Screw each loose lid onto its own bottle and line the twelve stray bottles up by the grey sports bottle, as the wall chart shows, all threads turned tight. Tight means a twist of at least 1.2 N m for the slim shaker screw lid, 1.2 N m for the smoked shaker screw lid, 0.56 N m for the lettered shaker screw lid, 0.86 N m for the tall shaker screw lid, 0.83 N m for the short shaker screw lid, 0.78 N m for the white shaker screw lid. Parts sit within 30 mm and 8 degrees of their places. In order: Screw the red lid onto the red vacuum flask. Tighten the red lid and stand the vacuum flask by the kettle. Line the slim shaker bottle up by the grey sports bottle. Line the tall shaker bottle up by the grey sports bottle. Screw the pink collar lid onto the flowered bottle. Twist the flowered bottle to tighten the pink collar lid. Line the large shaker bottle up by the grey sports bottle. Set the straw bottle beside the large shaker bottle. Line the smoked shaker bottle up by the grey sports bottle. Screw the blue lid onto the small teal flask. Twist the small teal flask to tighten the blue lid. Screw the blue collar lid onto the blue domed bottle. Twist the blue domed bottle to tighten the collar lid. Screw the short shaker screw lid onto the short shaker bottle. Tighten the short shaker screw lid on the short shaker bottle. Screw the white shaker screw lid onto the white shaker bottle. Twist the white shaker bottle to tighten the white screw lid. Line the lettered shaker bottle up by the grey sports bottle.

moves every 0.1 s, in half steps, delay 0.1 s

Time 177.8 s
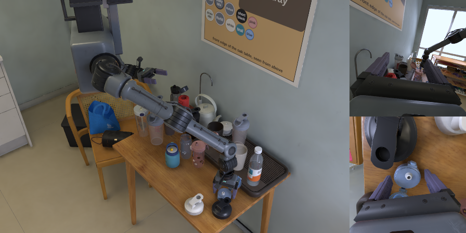C539 R550851536500600500407500537086e495730533 L471765669582483446445500417094e382730758

hold
hold
R500500498
R500500498500500500460
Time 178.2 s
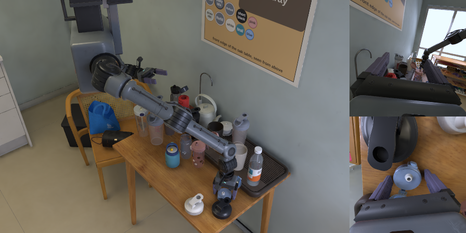C539 R550852536500600500407500537086e495731534 L471765669582483446445500417094e382730758

R500500500500500500460
R500500500500500500460
hold
hold
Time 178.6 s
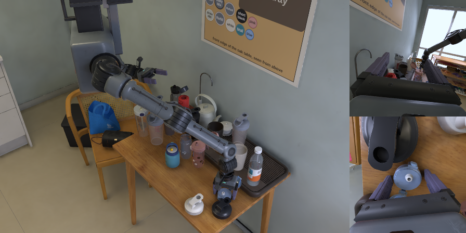C539 R550852536500600500407500537079e495731534 L471765669582483446445500417094e382730758

R500500500500500500460
R500500500500500500490
R500500500500500500490
R500500500500500500490
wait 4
R500490500
R500476500
